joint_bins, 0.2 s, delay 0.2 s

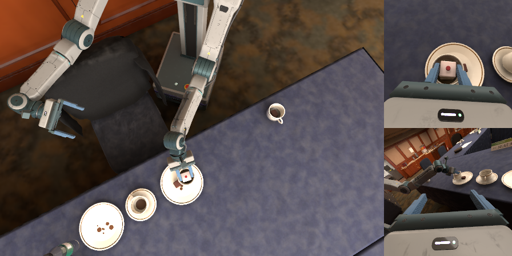R joints 63 14 32 82 -103 114, 792 -215 1022, 0 97 -26, 93 -10 -36, 110. L joints 47 -5 52 -30 -66 -138, 855 259 833, 54 38 -75, 58 -82 0, 42. Torso joints 726. Camera 909 311 1929, -24 -8 -97, -29 96 -1

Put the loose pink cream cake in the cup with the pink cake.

129 128 126 128 128 127 255 129 127 123 126 130 131 101 128
